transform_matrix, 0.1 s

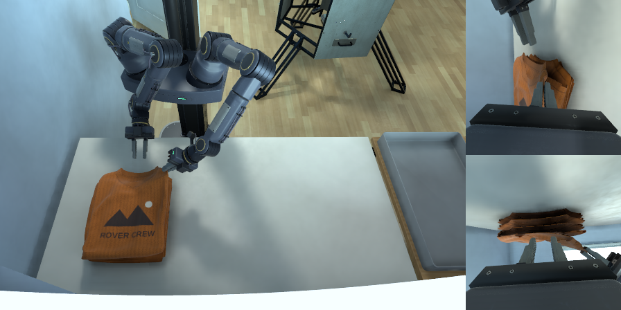R 463 -58 88, 89 16 -43, -18 98 0, 30. L 529 80 129, 13 -73 -67, -12 66 -74, 3. Base. Camera 1075 381 1132, -54 -5 -84, -14 99 3
right matrix: -0.427 -0.181 0.886 0.463 -0.080 0.983 0.163 -0.058 -0.901 -0.001 -0.435 0.088; gripper: 0.030
left matrix: -0.984 -0.121 0.133 0.529 -0.180 0.659 -0.730 0.080 0.000 -0.742 -0.670 0.129; gripper: 0.003
base: 0.000 0.000 0.000

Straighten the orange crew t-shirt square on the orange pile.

right matrix: -0.427 -0.181 0.886 0.463 -0.080 0.984 0.162 -0.058 -0.901 -0.001 -0.434 0.088
left matrix: -0.984 -0.120 0.134 0.529 -0.180 0.654 -0.735 0.080 0.001 -0.747 -0.665 0.127; gripper: 0.000
